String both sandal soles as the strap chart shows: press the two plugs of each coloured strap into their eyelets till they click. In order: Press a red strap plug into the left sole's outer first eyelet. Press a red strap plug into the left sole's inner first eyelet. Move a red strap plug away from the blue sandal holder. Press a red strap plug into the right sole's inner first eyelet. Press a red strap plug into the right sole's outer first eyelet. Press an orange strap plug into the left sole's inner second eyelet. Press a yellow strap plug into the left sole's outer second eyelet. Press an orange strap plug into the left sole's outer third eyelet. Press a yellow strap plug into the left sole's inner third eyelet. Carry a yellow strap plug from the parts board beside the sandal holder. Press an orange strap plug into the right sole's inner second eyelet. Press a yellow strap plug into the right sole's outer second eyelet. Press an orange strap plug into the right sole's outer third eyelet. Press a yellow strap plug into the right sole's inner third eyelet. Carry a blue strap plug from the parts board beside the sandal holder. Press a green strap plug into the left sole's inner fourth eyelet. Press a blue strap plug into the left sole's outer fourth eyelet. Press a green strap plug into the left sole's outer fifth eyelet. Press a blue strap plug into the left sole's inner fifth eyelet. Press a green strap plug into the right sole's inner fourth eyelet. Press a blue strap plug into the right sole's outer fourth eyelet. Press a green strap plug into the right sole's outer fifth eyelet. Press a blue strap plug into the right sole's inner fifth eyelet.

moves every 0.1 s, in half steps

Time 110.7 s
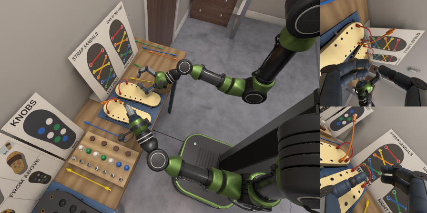C561 R475661379400493494503415552027t500477629i512521630m488521630e611657362 L470652334455537581471408526017t500518629i512483631m488483631e582655255

R536466582584474513500 L536538596487466487500
R541464583583472512500 L535534595487466487500
R543462585583470512500 L534534593486468486500
R546460587583470512500 L535534595486466483500
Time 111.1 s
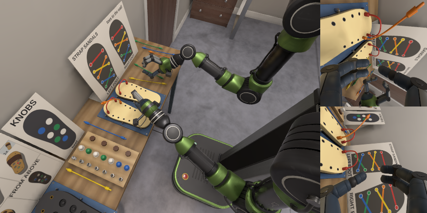C561 R481655393404493474505400506027t500477629i512521630m488521630e607658362 L476659350443547567459413526017t500518629i512483631m488483631e577656248

R549458587583470512500 L538536595485466478500
R554454587583470512500 L543538599482464473500
R556450587582470510500 L547540601479464466500
R559450588583470509500 L556540605474462457500
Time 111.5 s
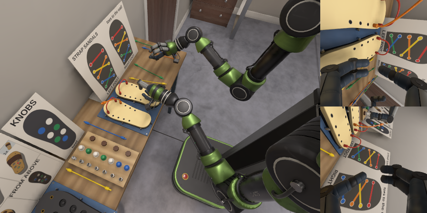C561 R490648407410504457515409461027t500477629i512521630m488521630e601658367 L482666366439561550442422524017t500518629i512483631m488483631e564658258

R559448588582468507500 L564538609470462448500
R561446587582468507500 L575528611464464440500
R559446583581468506500 L580516608461468435500
R553450575573472504500 L573500591462476436500
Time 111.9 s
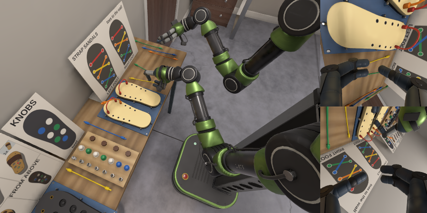C561 R500640422419524447529438427027t500477629i512521630m488521630e595657377 L493672385454586524416449521017t500518629i512483631m488483631e556654287

R544456562564478502500 L561488570466482443500
R535466544549482501500 L542486544474488455500
R525474529534488501500 L525490526480490467500
R514484514520492501500 L511496512
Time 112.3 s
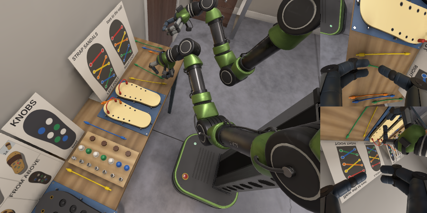C561 R507634432425541448539464415027t500477629i512521630m488521630e591655385 L502671395479598505404479519017t500518629i512483631m488483631e551645308

hold
L502500499501500497500
hold
L501498497
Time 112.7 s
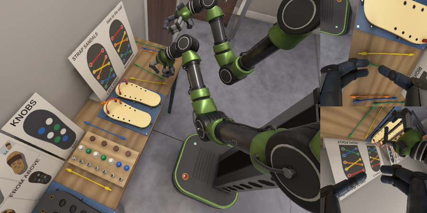C561 R508633433425542449540467414027t500477629i512521630m488521630e591655386 L503671395483598503403483518017t500518629i512483631m488483631e550644310

L501498497500500500500
hold
hold
R501500494
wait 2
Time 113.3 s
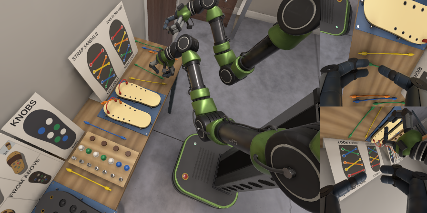C561 R508633433425542449540467414027t500477629i512521630m488521630e591655385 L503671395483599503403483518017t500518629i512483631m488483631e550644310

hold
hold
R501498497 L499526496500498500500
L498554494
L498580494500496500500
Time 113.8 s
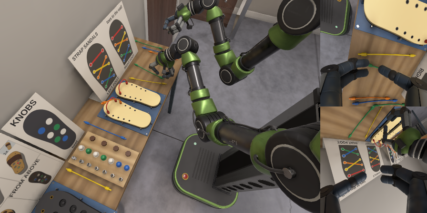C561 R508633432425542449540467414027t500477629i512521630m488521630e591655385 L503675395483599503403483518017t500518629i512483631m488483631e550644309

L499584496
L501570497
L502552499
L502534499
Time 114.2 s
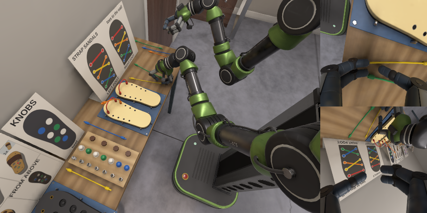C561 R507633432425542449540467414027t500477629i512521630m488521630e591655385 L502688395483599502403483516017t500518629i512483631m488483631e551645307

L501522497
hold
hold
Lm500500501
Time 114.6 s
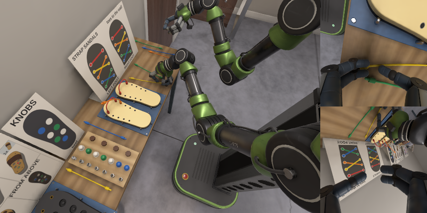C561 R508633432425542449540467414027t500477629i512521630m488521630e591655385 L503690395483599503403483516017t500518629i512484630m488484630e551645307

L501504497
hold
Li500499502
L502504496
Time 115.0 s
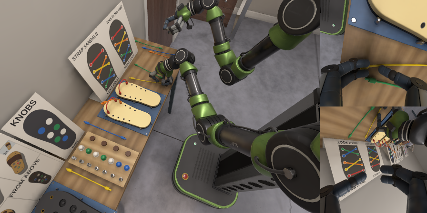C561 R508633432425542449540467414027t500477629i512521630m488521630e591655385 L503690395483599503403483516016t500518629i512484629m488484630e551645307

L506502494501502502500
L510502491501504502500i500498502m500499502
L517502486500506500500m500498502
L520502484i500497502
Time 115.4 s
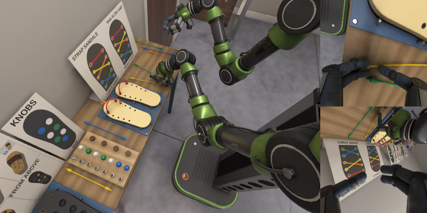C561 R507633433425542449540467414027t500477629i512521630m488521630e591655385 L504690395483598504403483518015t500518629i512485630m488486630e551646306

L520502484500504500500i500497502m500496503
L514500488i500497502m500495503
L509496492i500497502m500495503
L504486495i500497501m500494503
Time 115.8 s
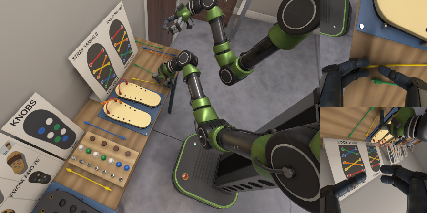C561 R507633432425542449540467414027t500477629i512521630m488521630e591655385 L506690393483598504403483520016t500518629i512484632m488485630e553648304

L502472496
L503450498m500496501
L502430499i500501499m500500499
L502420499m500502498
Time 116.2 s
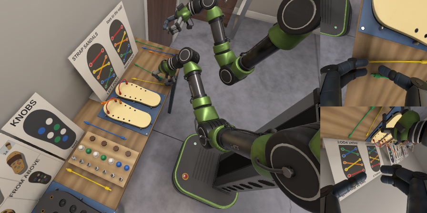C561 R507633432425542449540467414027t500477629i512521630m488521630e591655385 L506683393483598504404483520020t500518629i512482632m488480632e553647304

L502418499m500503498
L502436499i500501499
L502460499i500501499
hold
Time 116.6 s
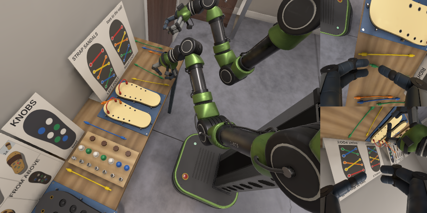C561 R507633432425542449540467414027t500477629i512521630m488521630e591655385 L506672393483598504404483520018t500518629i512483631m488483631e552646307

hold
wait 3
L501498494
L500498493
hold
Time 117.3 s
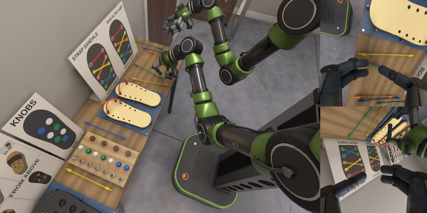C561 R507633432425542449540467414027t500477629i512521630m488521630e591655385 L506671393483598504404483520018t500518629i512483631m488483631e552646307

hold
hold
Rt500503500i500497500m500497500 L495490486491506511500t500504500i500497500m500497500
Rt500505500i500495500m500496500 L488482475478512522500i500496500m500496500
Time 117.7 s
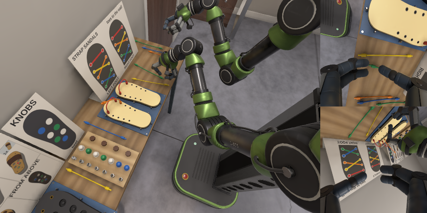C561 R507633432425542449540467414025t500479629i512520630m488520630e591655385 L506671391480598502404480522020t500519629i512482631m488482631e552646307

Rt500502500i500498500m500499500 L476482454465522538500t500504500m500496500
Rt500502499i500498499m500498499 L464486440453528549500
Rt500501500i500499500m500498500 L455490429445530554500
Rt500503498i500498499m500497499 L450488425440530557500
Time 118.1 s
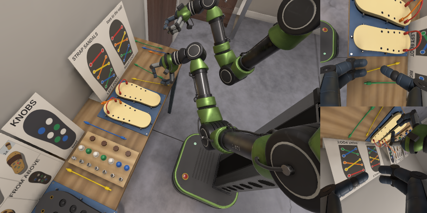C561 R508633432425542449540467414020t500481629i512518630m488518630e591655385 L500668383458589484415467540026t500522629i512479631m488479631e555648303

Rt500506497i500496498m500496498 L448484426439530556500
R498500497501500497500t500508496i500494498m500494498 L446482428436528555500
R484516487502502489500t500499501i500500501m500500501 L449476431435528554500
R464536476506504477500t500496503m500502502 L448474434434526552500
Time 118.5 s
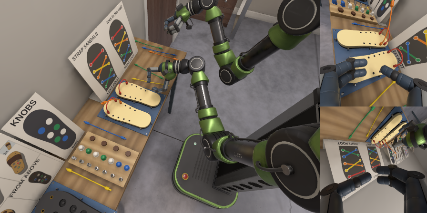C561 R506635432426545449539466414011t500486627i512514629m488514629e591655385 L489664369426556464439464570026t500522629i512479631m488479631e557652294

R442562460512506461500 L450470437433526550500
R424582448517506447500 L451468439433524550500
R415594439520508441500 L454468442430524550500
R415598434522512439500 L455468444429524548500
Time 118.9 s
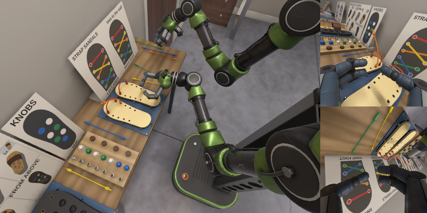C561 R495647425439566456527465410017t500482629i512516630m488516631e584654384 L481659360411522461456478587026t500522629i512479631m488479631e558655282

R417600431523514441500 L457472447428522546500
R420600428525514440500 L458474449426522545500
R423598422528516438500 L461478449425522543500
R424594419531516438500 L461480449424522541500
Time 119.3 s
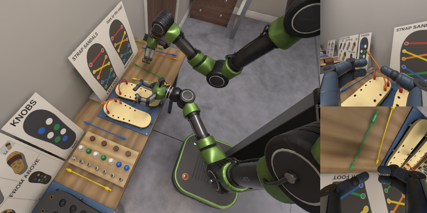C561 R480668412468590472505472404017t500482629i512516630m488516631e572651380 L473653351406478475472514595026t500522629i512479631m488479631e560657269

R434582419532516444500 L461484446426520540500
R447570429529512454500 L460486445425520539500
R468556449522508468500 L461488442424520537500
R486544468514506481500 L463486438422522538500
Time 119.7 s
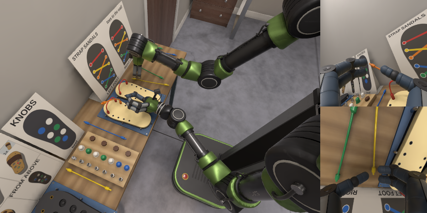C561 R472680401491599489494488401017t500482629i512516630m488516631e558646374 L465650342412452502475549584026t500522629i512479631m488479631e566657257

R495528486 L465480434423522540500
L466474431425522539500
R502502499500500500500 L467466430427522542500
L470458431428522544500
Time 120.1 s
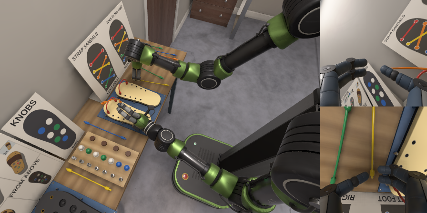C561 R472683400494599491492490401017t500482629i512516630m488516631e557645373 L459645332428441537470575559026t500522629i512479631m488479631e576656252

L474452433429524545500
L478452435429524545500
L481456436429522545500
L482462435426520545500
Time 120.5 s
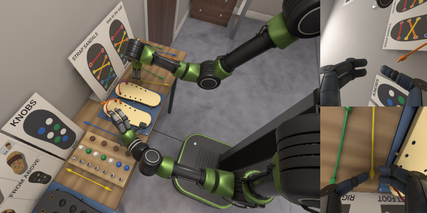C561 R472683400494599490492490401017t500482629i512516630m488516631e557645373 L456637321451448570454584530026t500522629i512479631m488479631e577657259

L484468434425520543500
L486476432425520539500
L486480430424520537500
L489484426423518535500
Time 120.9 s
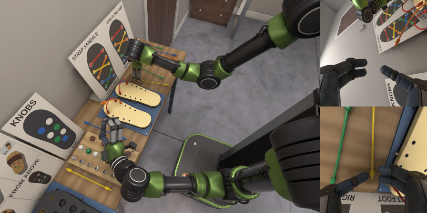C561 R472683400494599490492490401017t500482629i512516630m488516631e557645373 L454634310470476592437577500026t500522629i512479631m488479631e567658262

L488484421420518532500
L487482420419518530500
L487474420418518529500
L488466421420518528500
